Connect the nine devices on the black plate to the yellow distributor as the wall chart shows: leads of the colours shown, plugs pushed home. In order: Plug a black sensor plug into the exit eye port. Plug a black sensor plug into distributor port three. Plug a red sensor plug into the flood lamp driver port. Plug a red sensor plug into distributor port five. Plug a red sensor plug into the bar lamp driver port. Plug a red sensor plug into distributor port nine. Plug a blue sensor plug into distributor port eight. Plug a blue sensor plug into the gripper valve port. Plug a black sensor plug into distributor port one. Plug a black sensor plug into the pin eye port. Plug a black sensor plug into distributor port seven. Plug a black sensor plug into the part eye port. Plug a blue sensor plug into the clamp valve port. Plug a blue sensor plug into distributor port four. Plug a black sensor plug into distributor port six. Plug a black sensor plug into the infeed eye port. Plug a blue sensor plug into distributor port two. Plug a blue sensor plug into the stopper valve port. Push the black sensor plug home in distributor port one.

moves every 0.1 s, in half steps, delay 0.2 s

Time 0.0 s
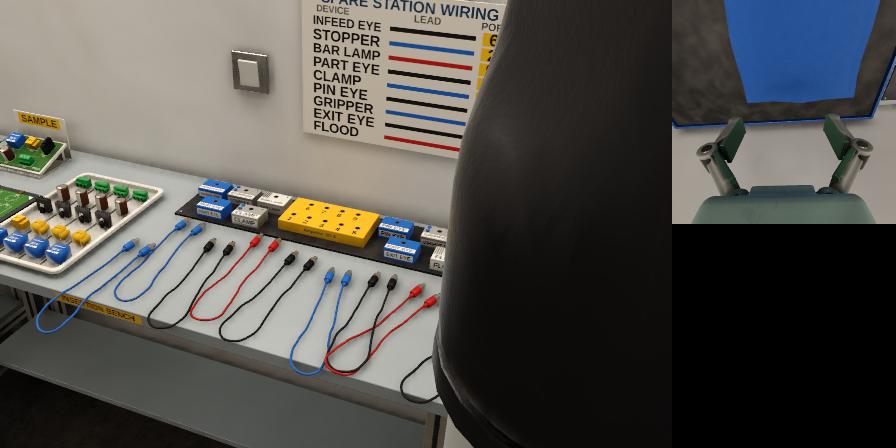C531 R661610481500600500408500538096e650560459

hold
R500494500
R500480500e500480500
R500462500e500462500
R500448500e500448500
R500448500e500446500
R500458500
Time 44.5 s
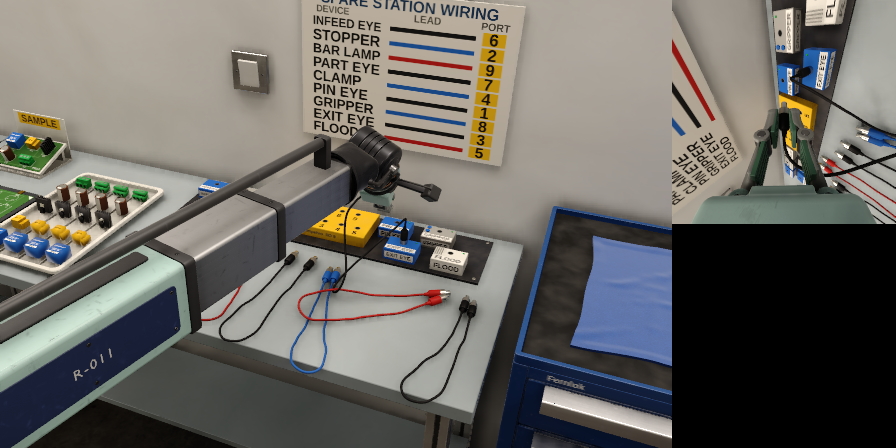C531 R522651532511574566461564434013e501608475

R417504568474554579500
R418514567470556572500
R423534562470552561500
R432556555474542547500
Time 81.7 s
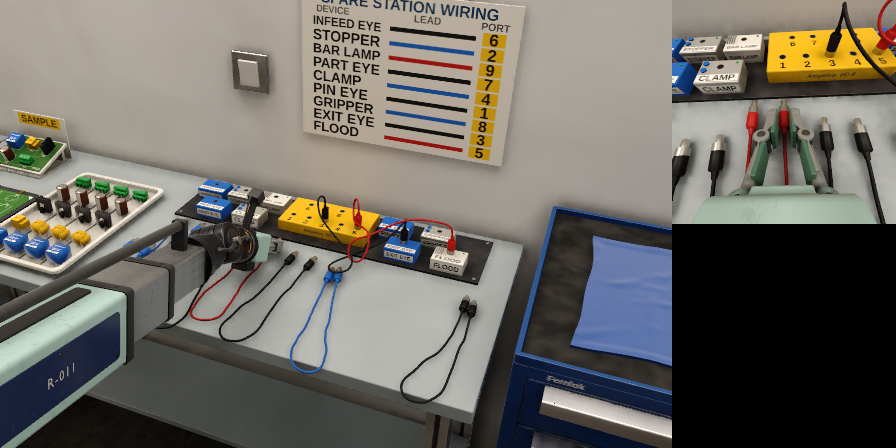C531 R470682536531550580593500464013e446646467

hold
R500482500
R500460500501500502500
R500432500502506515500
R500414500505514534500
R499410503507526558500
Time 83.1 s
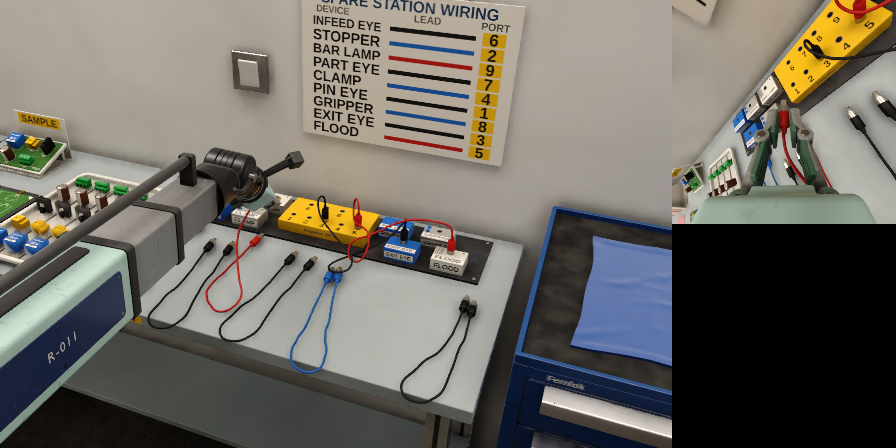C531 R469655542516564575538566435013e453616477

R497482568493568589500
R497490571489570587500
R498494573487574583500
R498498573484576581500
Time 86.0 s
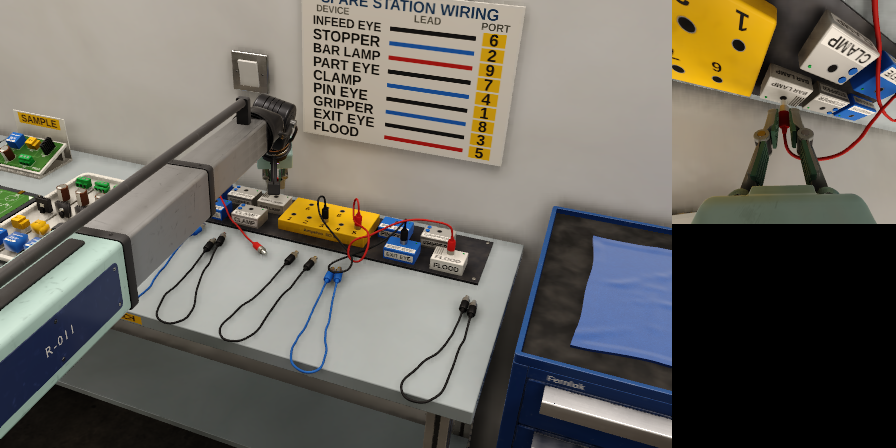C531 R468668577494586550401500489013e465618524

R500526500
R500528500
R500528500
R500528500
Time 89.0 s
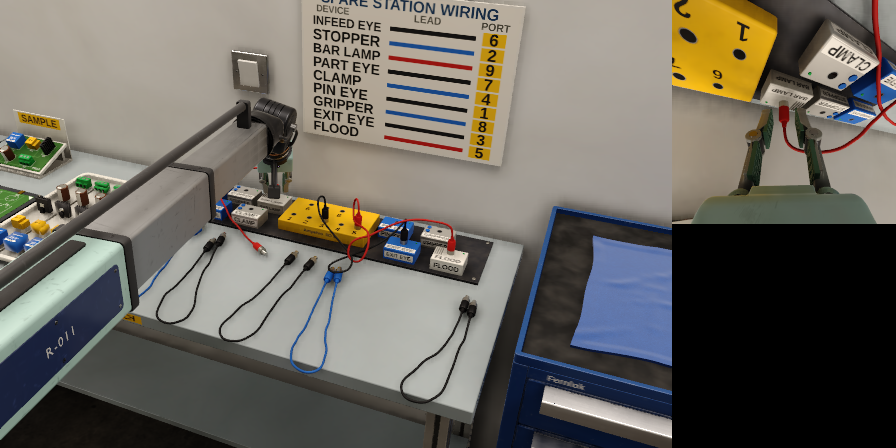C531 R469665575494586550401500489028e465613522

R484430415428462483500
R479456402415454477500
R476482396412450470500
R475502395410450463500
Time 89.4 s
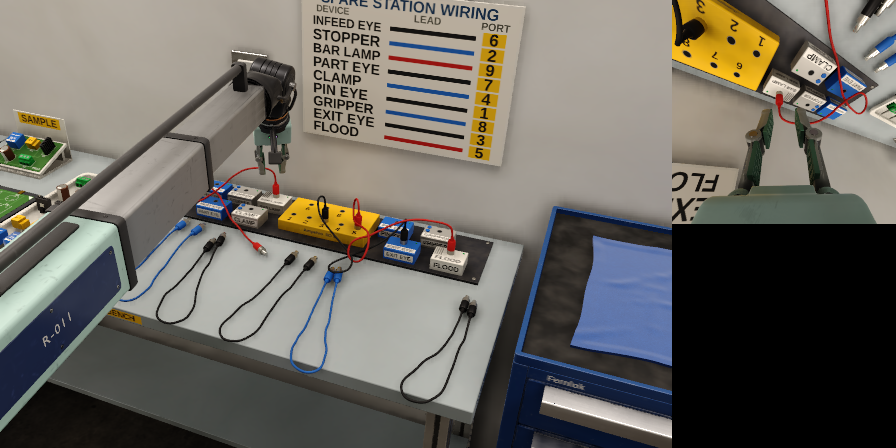C531 R467651564494596526403501475028e463596527

R476522401413450455500
R476540410414450450500
R483558429422452448500
R488568450431456447500
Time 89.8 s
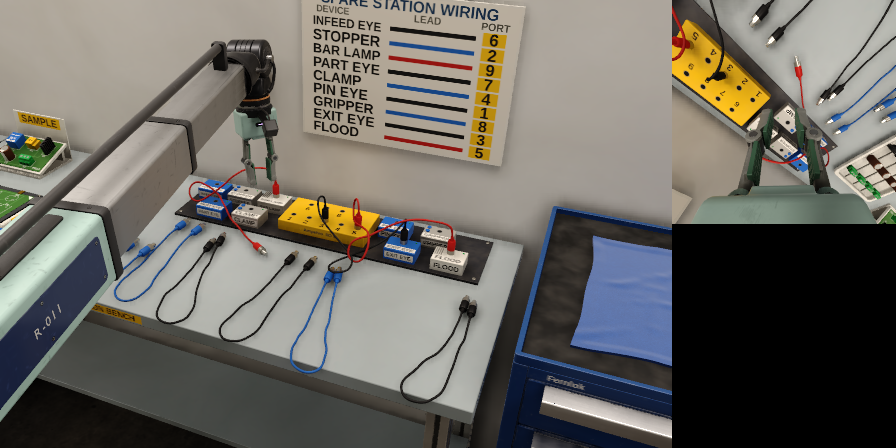C531 R464652548514597480414502448028e448600536

R493574467449466458500
R496572481464476470500
R500558491480486481500
R498542497
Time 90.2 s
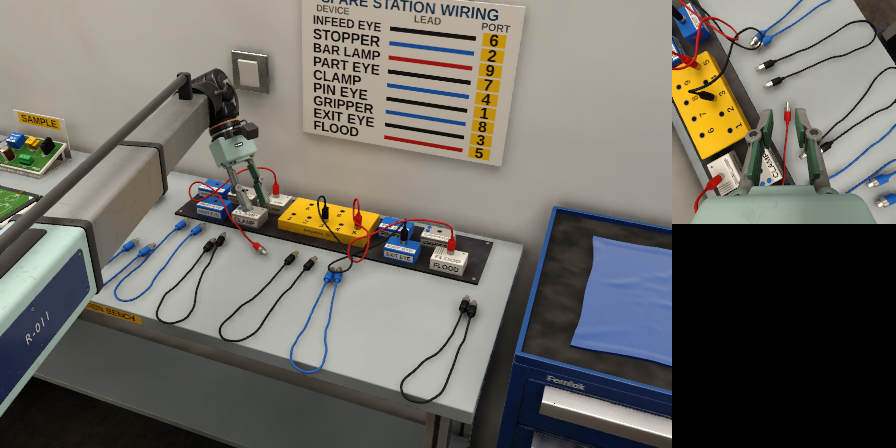C531 R462662539544577455429500430028e433619540

hold
R500512500
hold
hold
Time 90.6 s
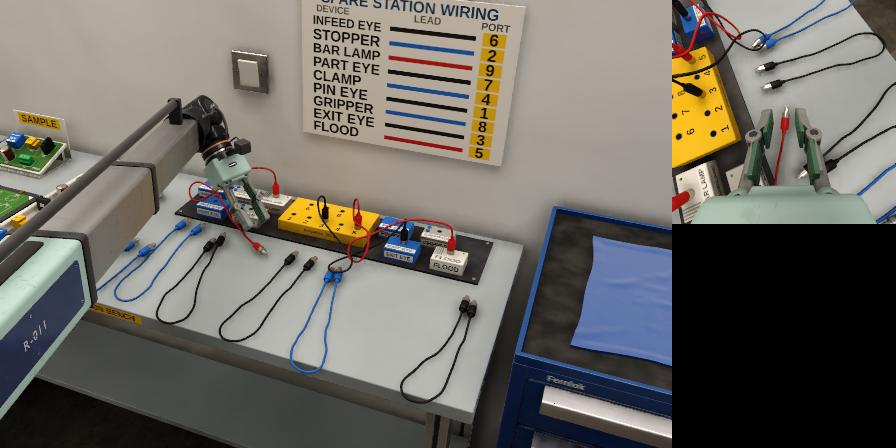C531 R461669539551572453432500427028e430626541

hold
R500500500
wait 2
R500510500
R500522500
R500536500498498501500
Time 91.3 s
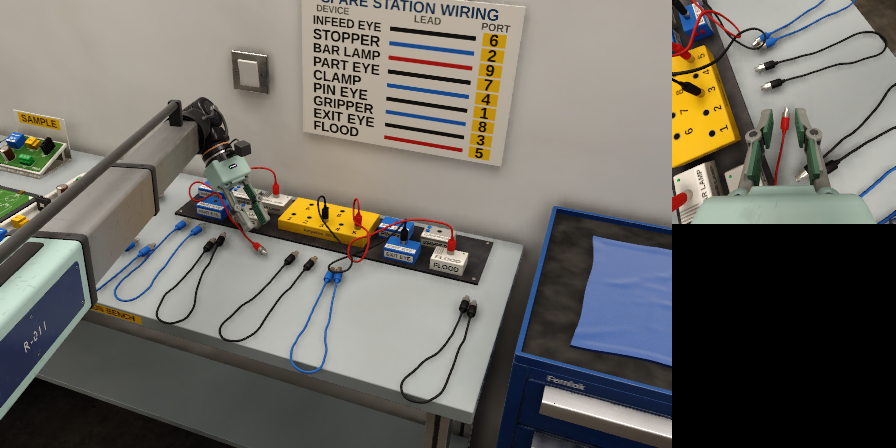C531 R462669539551572453432500427028e430626541

R500546500
R500548500
R500548500500498500500
R500540500
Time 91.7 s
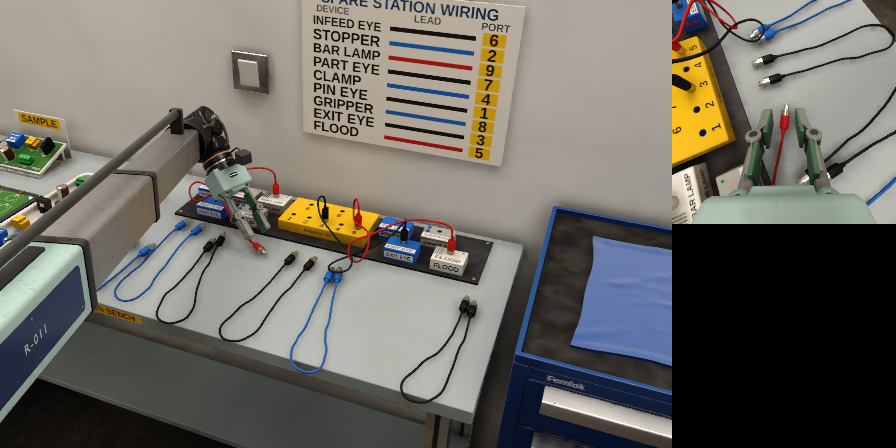C531 R462676539551572452432499426028e430632541

R499530498
R500518500
hold
hold
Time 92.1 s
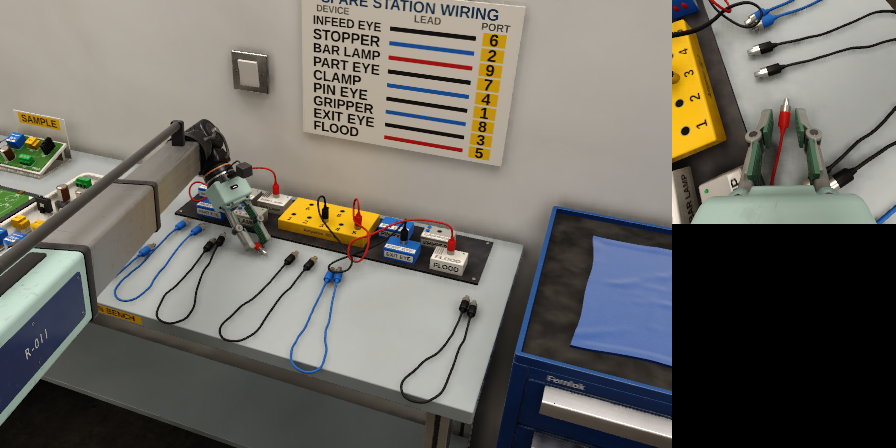C531 R462681539551572453433499426028e430637541

hold
hold
R500500500500500500471
hold
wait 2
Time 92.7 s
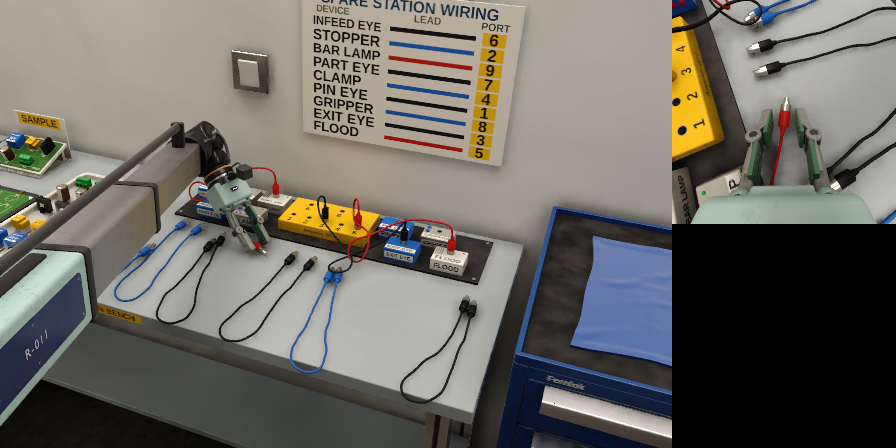C531 R462682539551572453433500426026e430637541

hold
hold
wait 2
R503482498
R507460496
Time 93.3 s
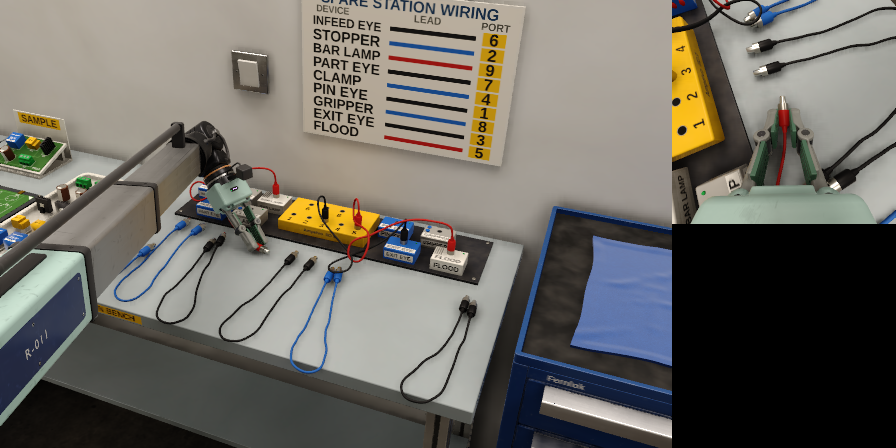C531 R462682539551572453433500426013e430637541

R515428494505504504500
R520402491510510510500
R524386489524524523500
R524378486538536534500
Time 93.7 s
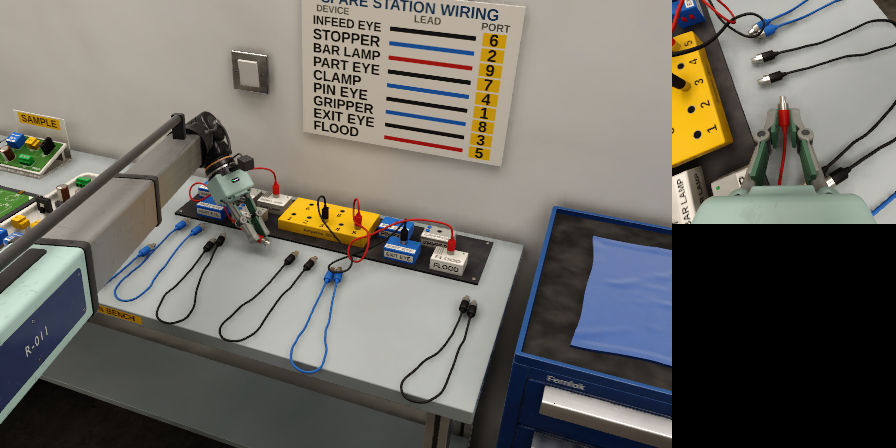C531 R463673538549574454431500427013e433628540

R527380478550544540500
R532388468558548541500
R550414462562550541500
R568440466566552536500
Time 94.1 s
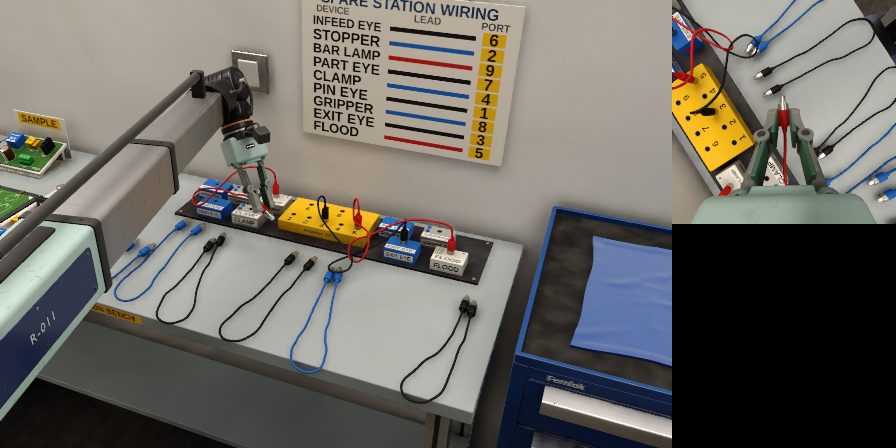C531 R468654535525591466418501443013e449603530

R588468496569552532500
R598484532571552529500
R602492562573552523500
R603496577573552519500
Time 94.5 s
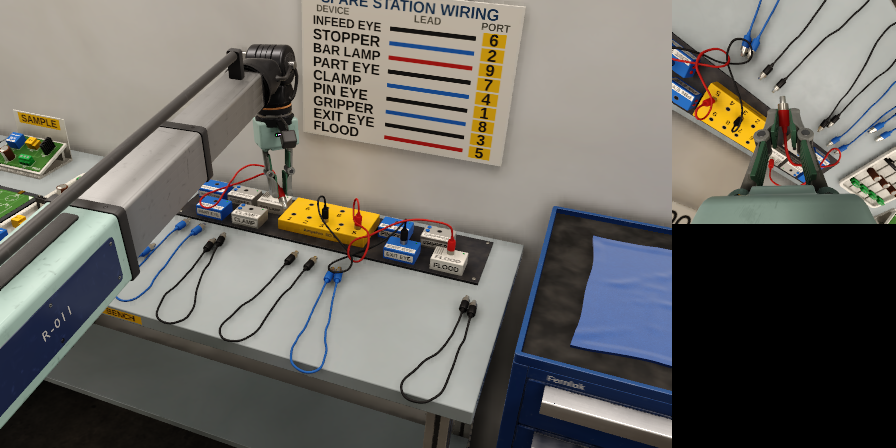C531 R480646533501600498405501469013e471592510

R603498584576552512500
R604500586576552508500
R603514584577552502500
R597530578574550497500
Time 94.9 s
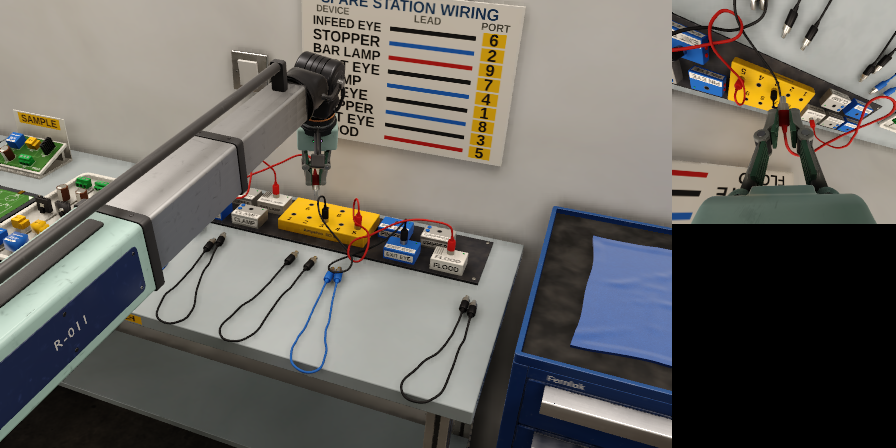C531 R496646545498593538400499497013e487595501

R580560565565544493500
R563584550552534491500
R540594530533522493500
R522588515519512496500
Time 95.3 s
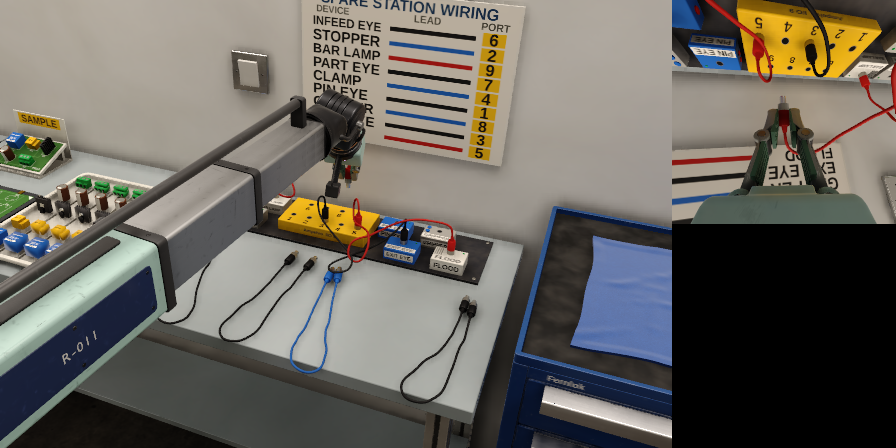C531 R510653557512573567402497521013e491611496

R508568507
R501546502502502499500
hold
hold
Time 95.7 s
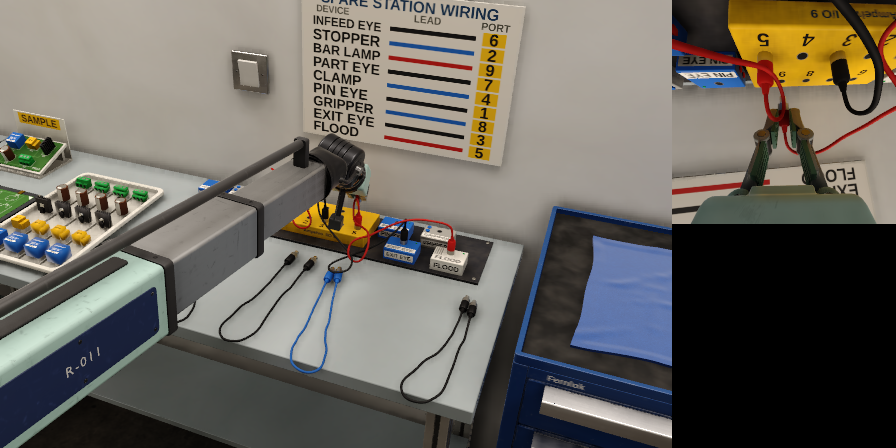C531 R513665559517567572404496526013e491624495

R500506500
hold
R500502500
hold
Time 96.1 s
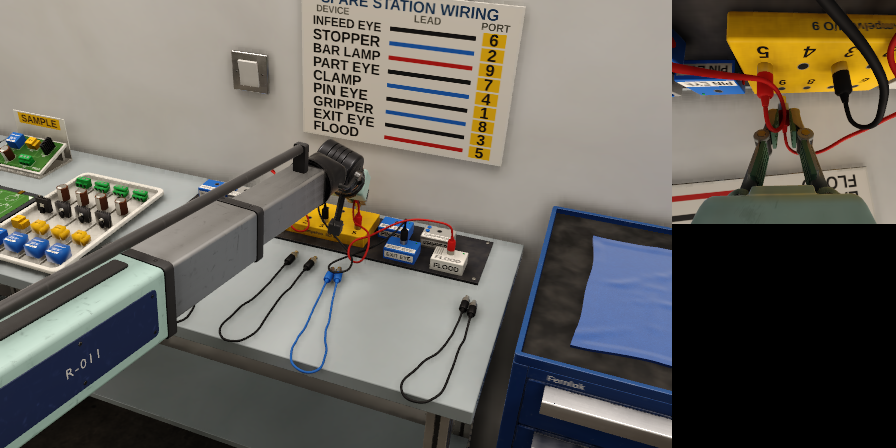C531 R513666559517567572404497526013e491626495

hold
R500506500
R500512500
R500518500
R500520500
R500522500
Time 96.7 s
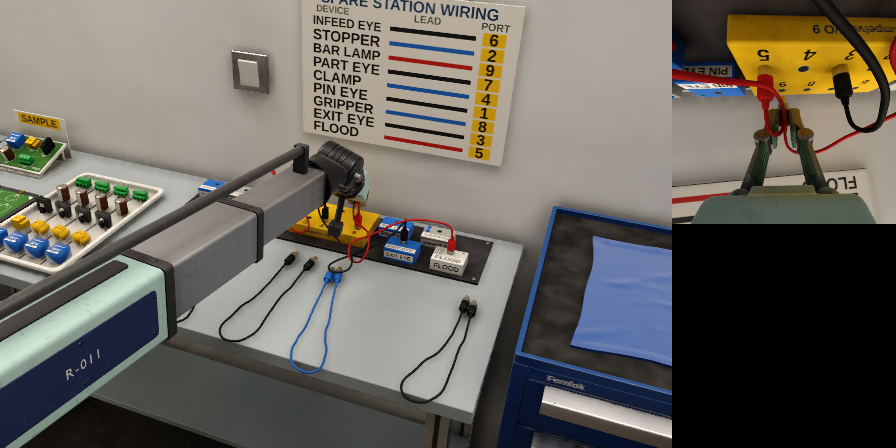C531 R513667559517567572404497526013e491627495

R500524500
R500526500
R500530500
R500526500
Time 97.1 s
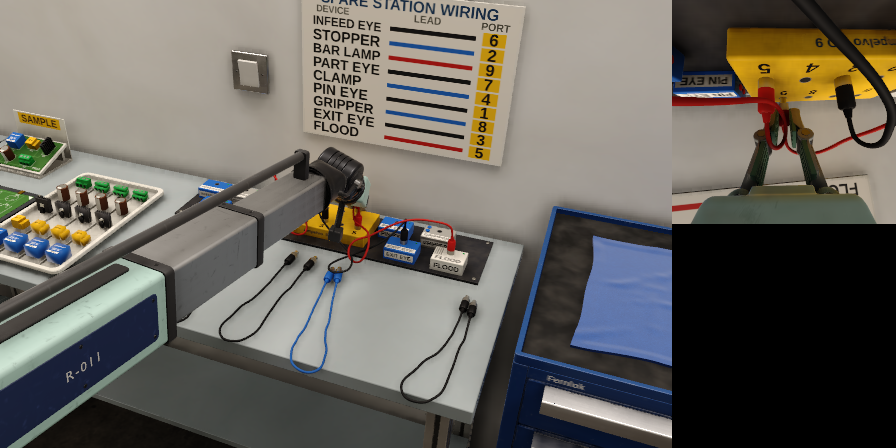C531 R513670559518567572404497527013e491630495

R499526503
R499522503
hold
R499510503
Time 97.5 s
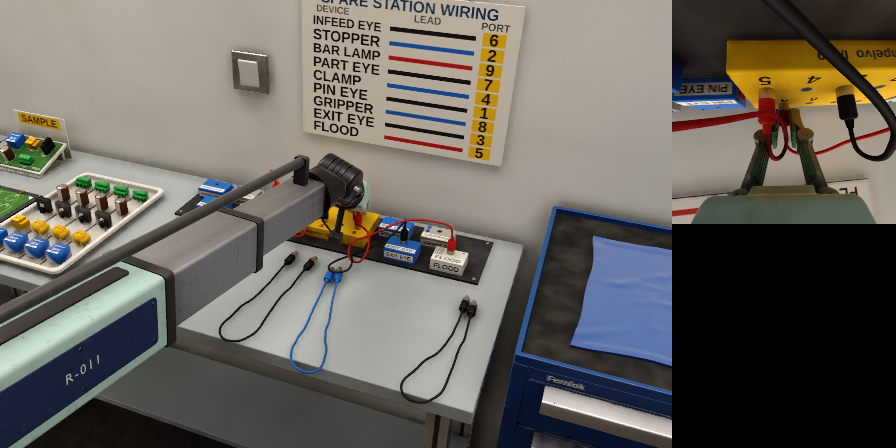C531 R513672558518566573404497527013e491631495

R499504503
R499500503
R498496501
hold
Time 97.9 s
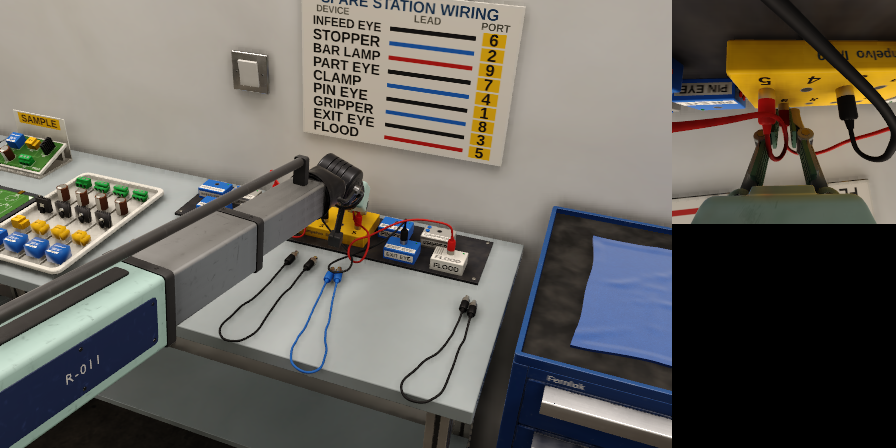C531 R513672559518566573404497527013e491631495

hold
R500502500
R500506500
hold
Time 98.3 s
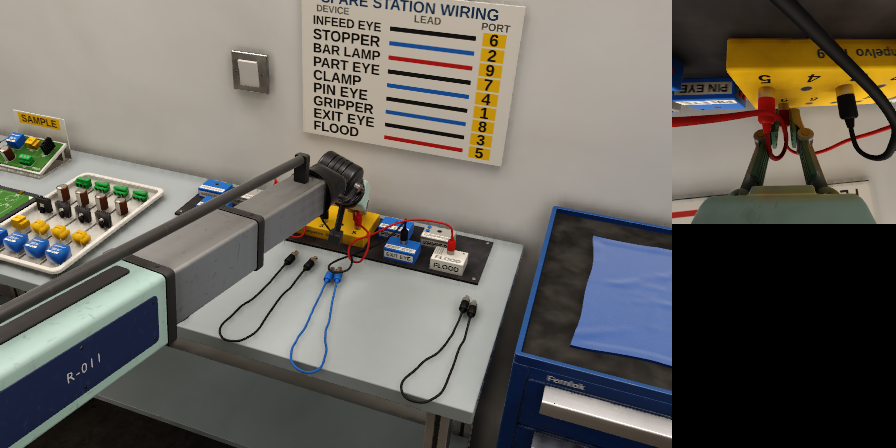C531 R513672559518567572404497527013e491630496

hold
hold
R498508501500500500514
hold
hold
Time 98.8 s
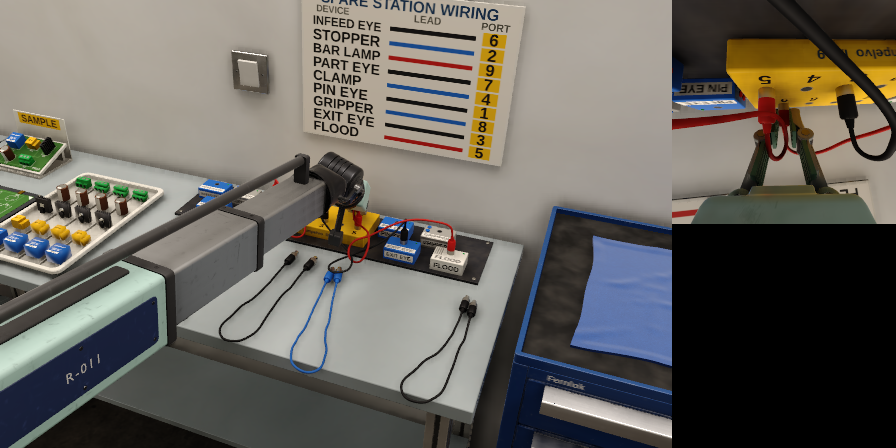C531 R513672559518567572404497527013e491631495

hold
hold
hold
hold
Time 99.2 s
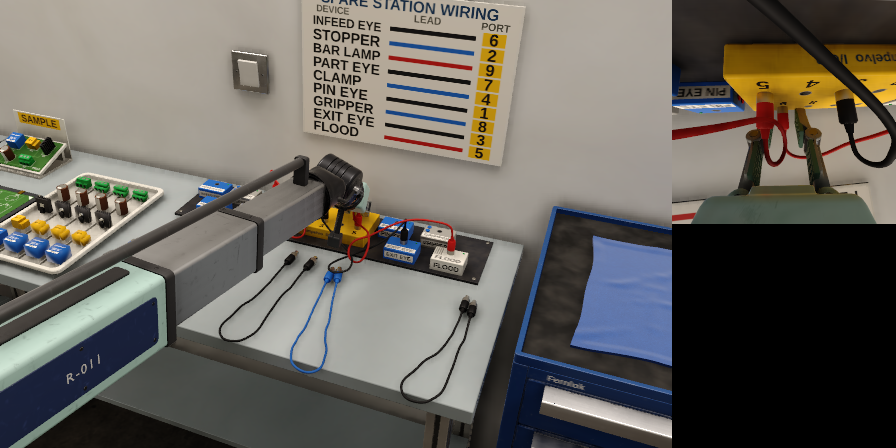C531 R512673559518567572404497526028e491632496

hold
R500480496
R499460489
R495424480
R493400472500502504500
R490384462506518519500
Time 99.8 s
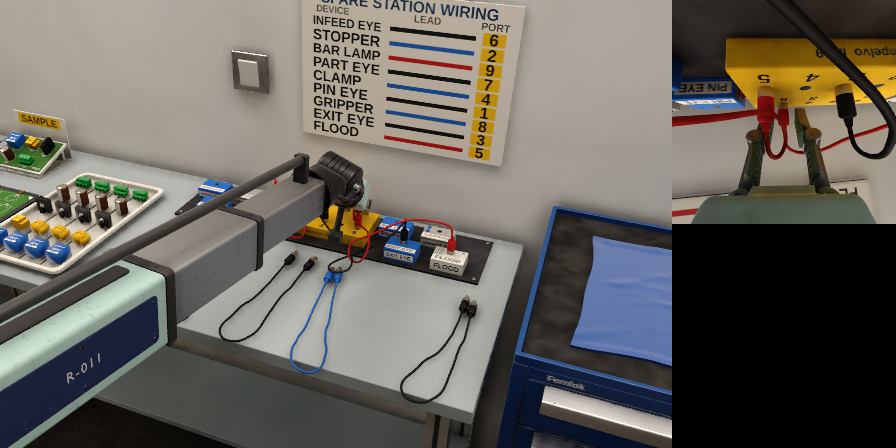C531 R512669558518567572404497527028e491627494

R488386454514536540500
R483406445520554560500
R482430439524564574500
R479456434527570579500
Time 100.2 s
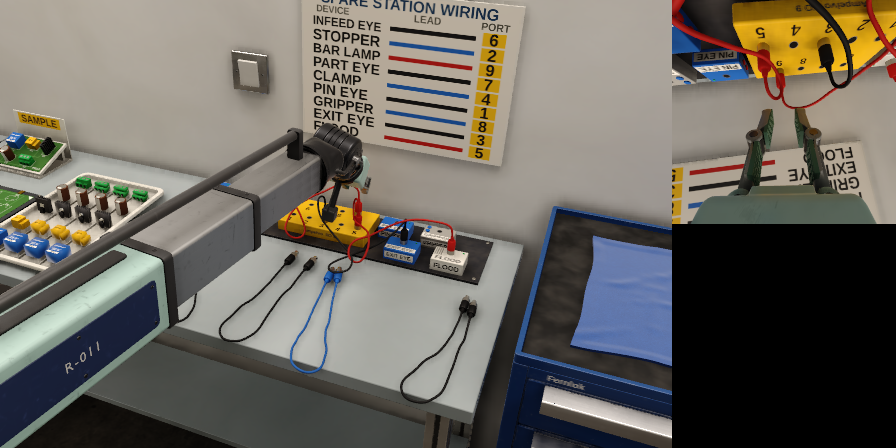C531 R511652552518566573408484537027e489612487

R477472428527572584500
R475488424527572584500
R474496423528570585500
R474502423529570587500
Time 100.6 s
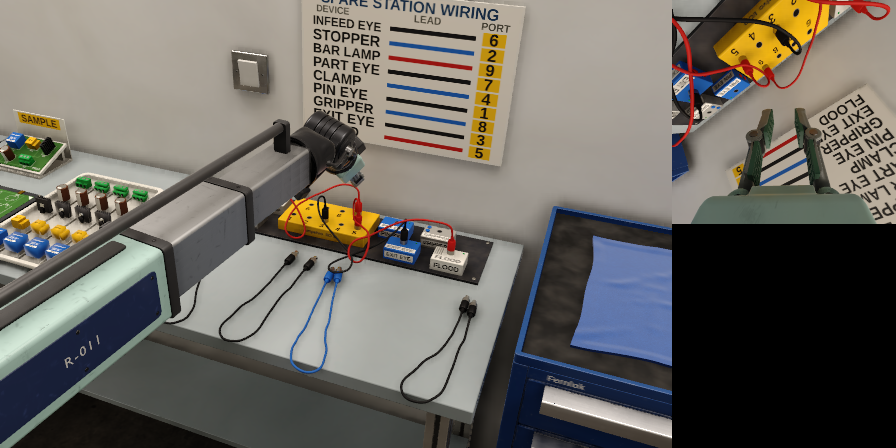C531 R507644541518563575444444560027e485608474

R473504421529568587500
R473504421527568588500
R473504421528566590500
R474506423528566590500
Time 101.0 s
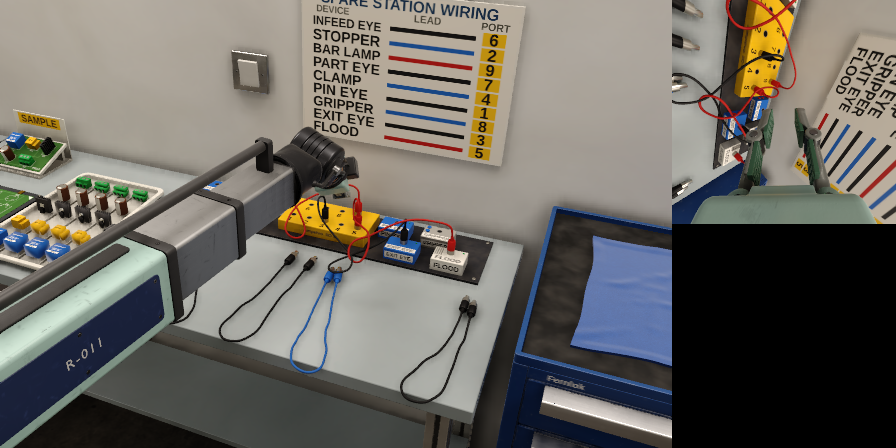C531 R503644529518559578501420560027e480610460

R475512424528564590500
R475524427527564593500
R477534430527562593500
R479546438527562593500
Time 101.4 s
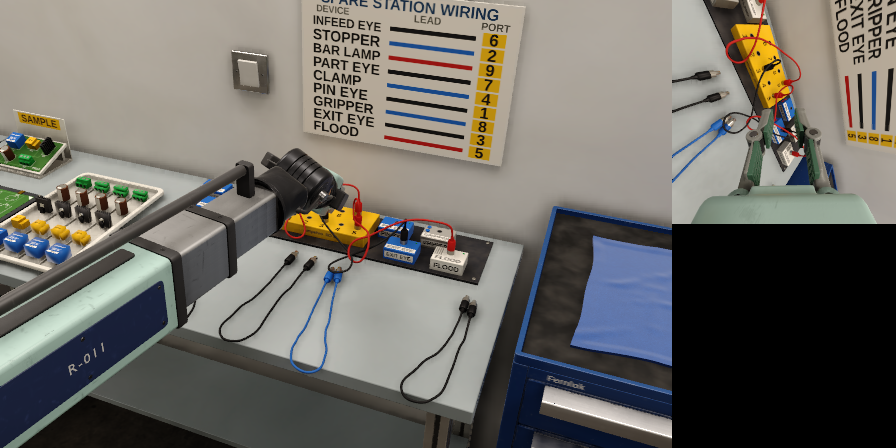C531 R499646516518556581558428537027e475614447

R484556447527560593500
R486568460527556588500
R490576471524550578500
R494578481517538559500
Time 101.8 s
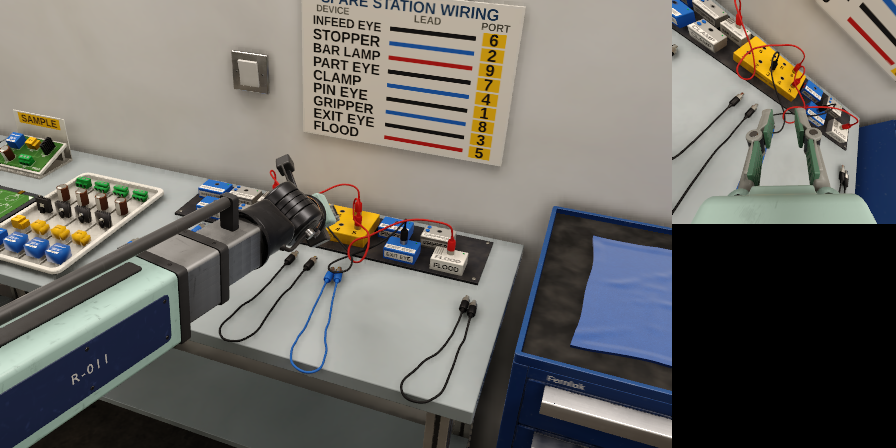C531 R496653507518552583594465502027e472622437

R498576488511524540500
R499560494506514522500
R501542497501506511500
R500522500
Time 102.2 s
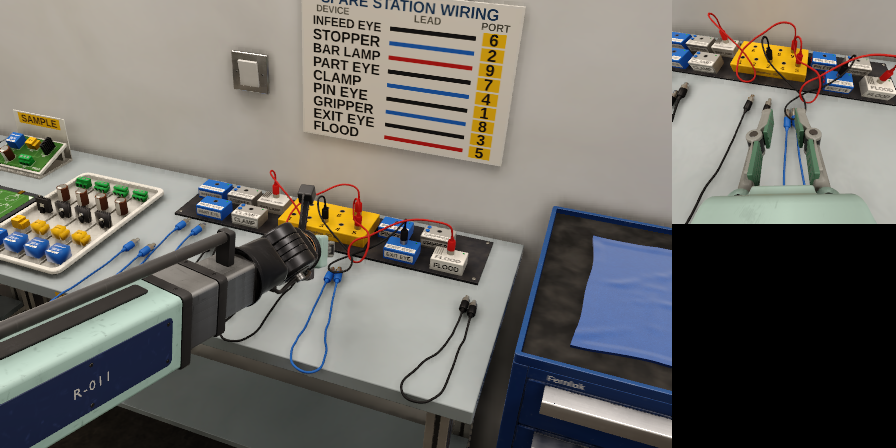C531 R495665504519550585598497480027e471633434

hold
R500504500
hold
hold
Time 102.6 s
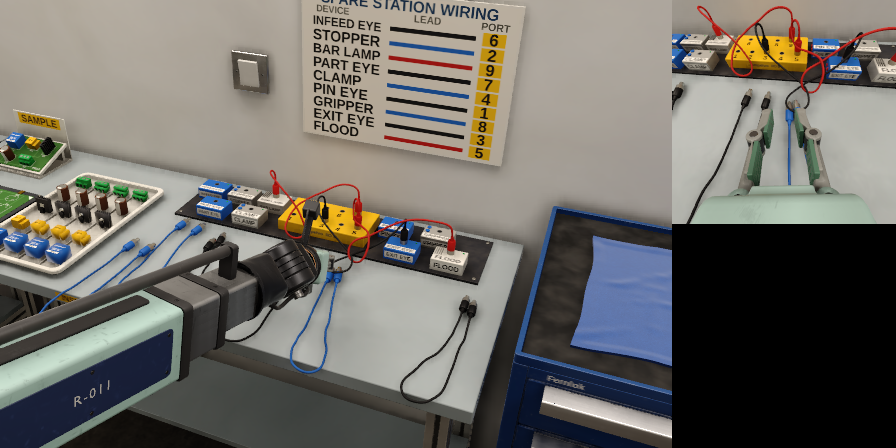C531 R495669503519550585598500478028e471635435

R500512500500504500500
R500522500500508500500
R502536499500512500500
R502544499500514500500
R502550499498514501500
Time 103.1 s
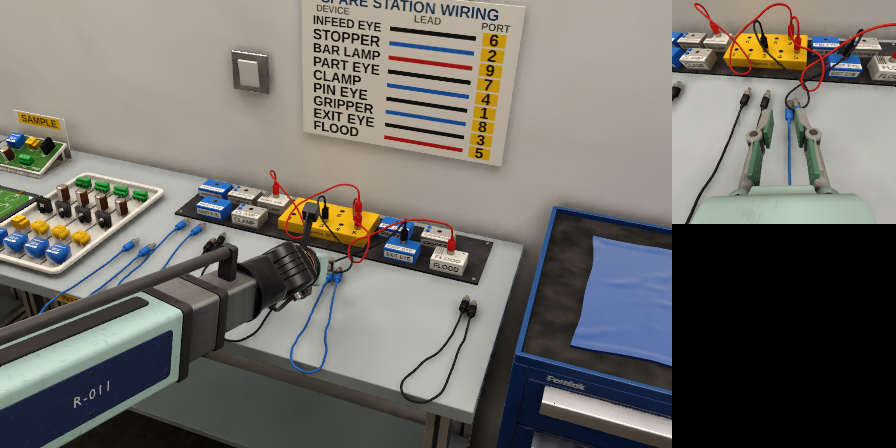C531 R495671503521550584597500476027e470637435

R500548500498512501500
R502540499
R502530499
R503518510
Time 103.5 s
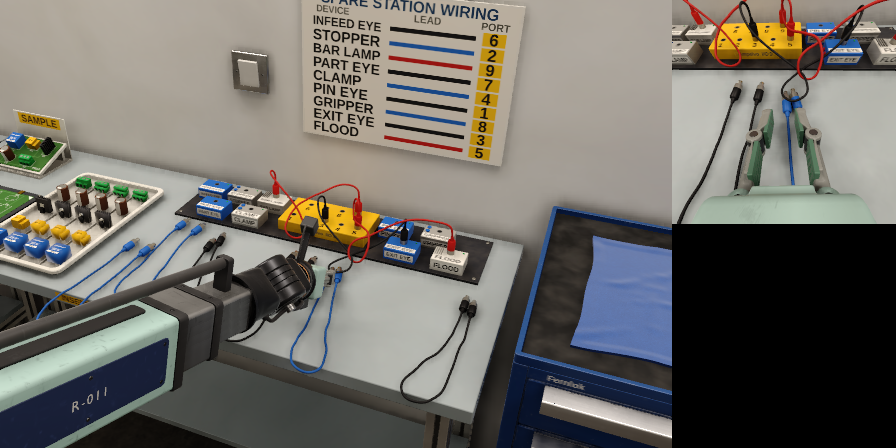C531 R495679503526551582595500469028e468643436

R505510520
R508504530
R508502535
R508502535
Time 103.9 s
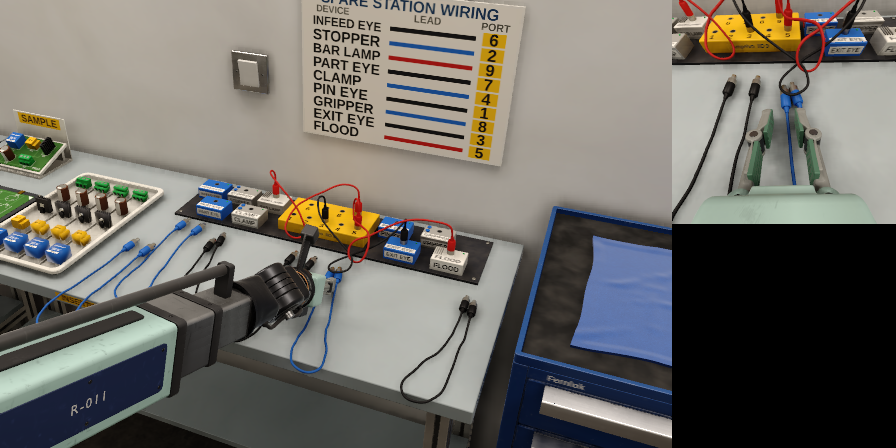C531 R495682505527551582595500468028e468645438

R508502535
R507500524
R503500514
hold
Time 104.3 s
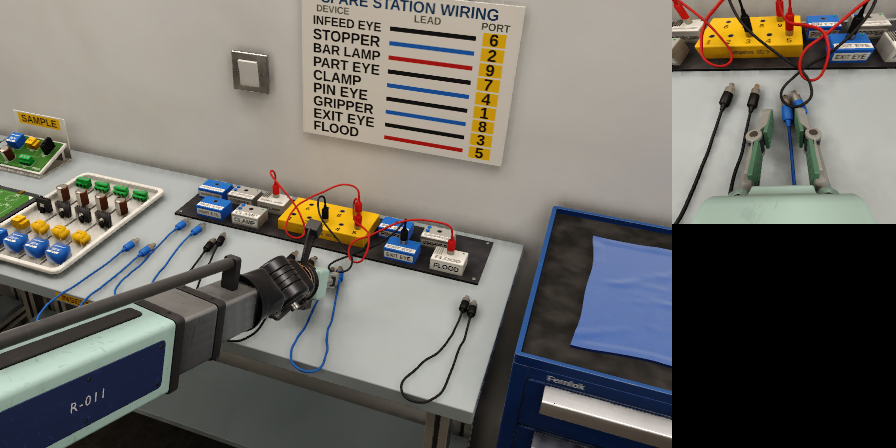C531 R497682510527551582595500468027e470646444

hold
hold
hold
R500500500500500500472
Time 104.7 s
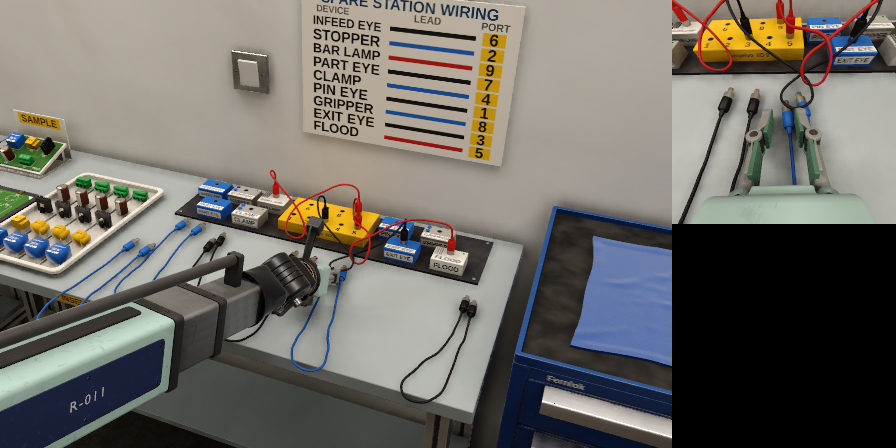C531 R497682512527551582595500468028e470646444

hold
hold
hold
hold
hold
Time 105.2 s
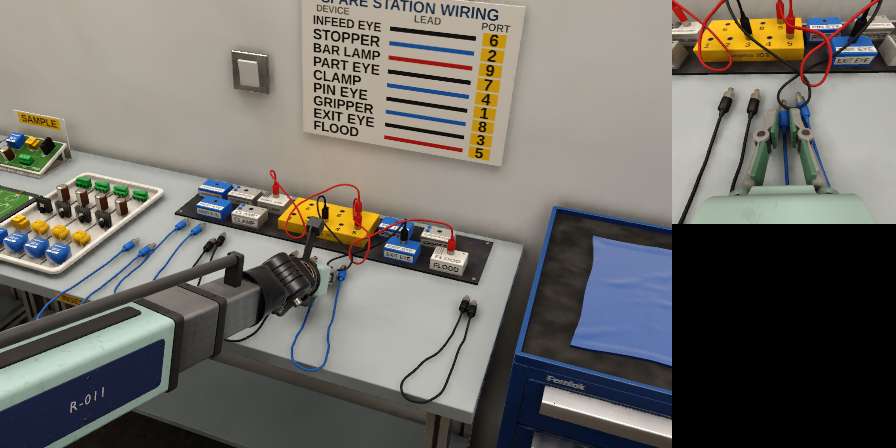C531 R497682512527551582595500468013e470646444

hold
hold
R497490495490500503500
R496480489477500508500
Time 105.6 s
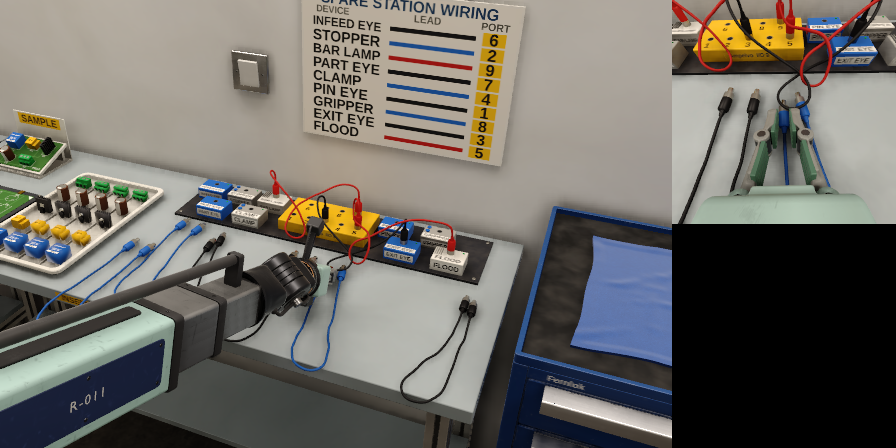C531 R497682512527551582595500468013e470646444

R494470481455500514500
R495466475432500522500
R498460471414500526500
R497452467402502530500
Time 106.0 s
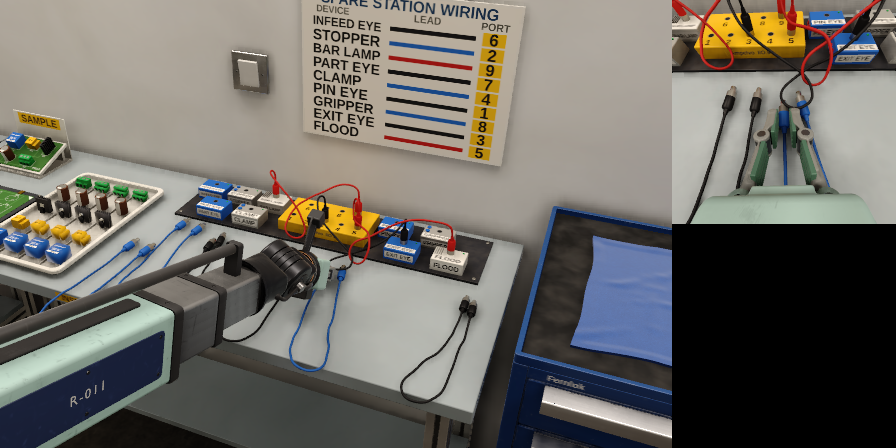C531 R496679510524563574595501469013e471635448

R496432465404500529500
R495412466413496524500
R496392481438476508500
R498380504466450492500
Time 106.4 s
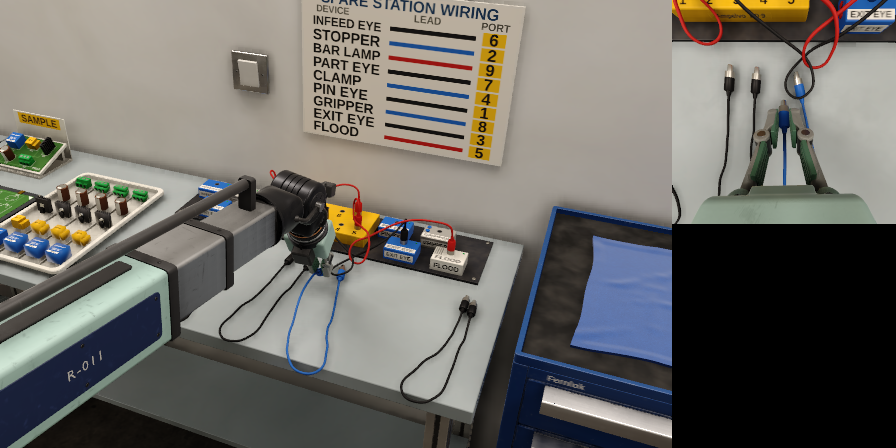C531 R495671505511593534595500469013e478614466

R501396538487426477500
R506422572497412470500
R510454598496406465500
R513478612493404463500
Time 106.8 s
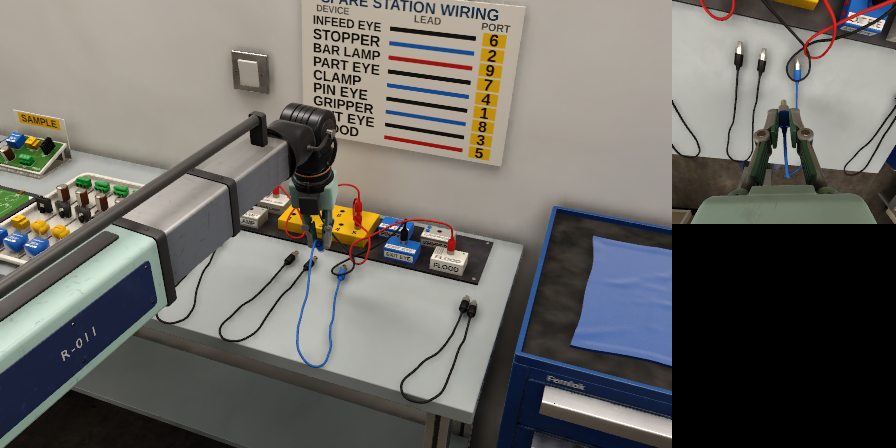C531 R495654506510598517600491496013e478598476

R513490617488404459500
R513494617484406456500
R512496618479406455500
R512496615473408456500
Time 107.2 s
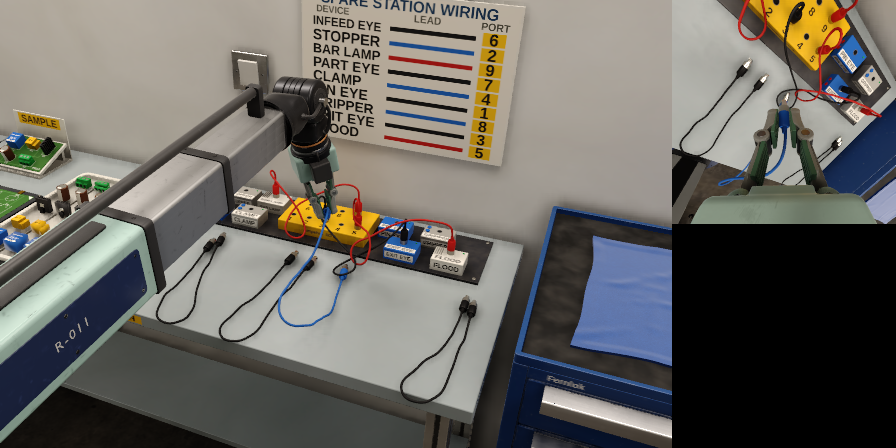C531 R498650524520596520584473546013e476597491

R512498615465410455500
R514498614461412455500
R511502613455414457500
R512510610450418460500
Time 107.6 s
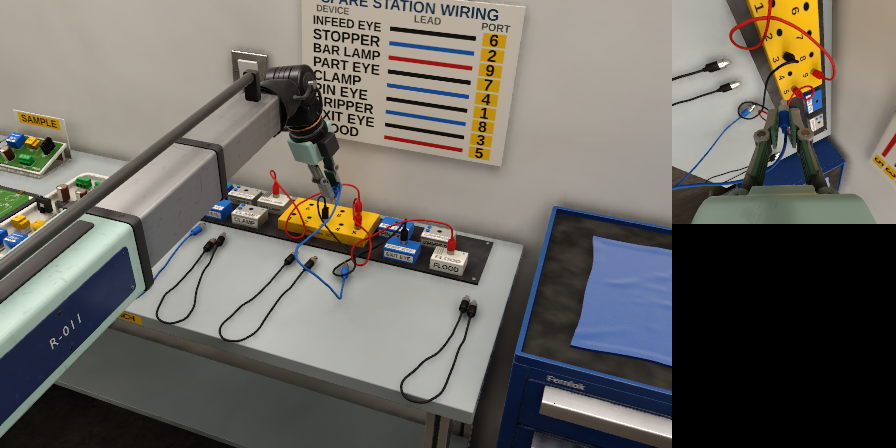C531 R500649542533592519543467584013e472598510

R510534598451426466500
R510560582455440473500
R506578554469458481500
R503582530
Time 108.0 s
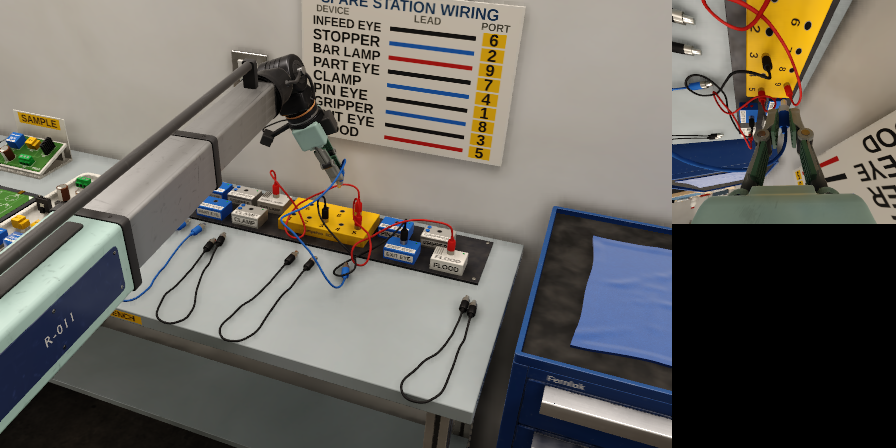C531 R502652559546588512496488599013e468604530

R501566511
R501546502
R501524502
R500512500498500501500
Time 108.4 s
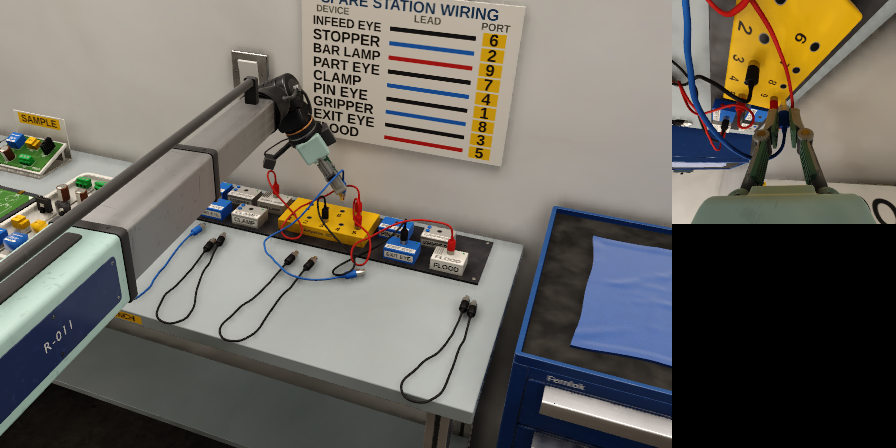C531 R502664564550586510482499598013e467614535

hold
hold
hold
hold
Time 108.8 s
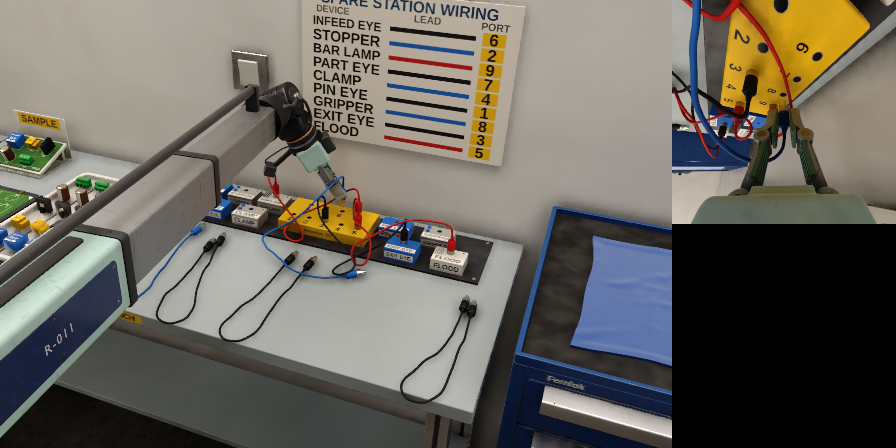C531 R502666564549586509482500598013e467616535

hold
hold
hold
R501506502
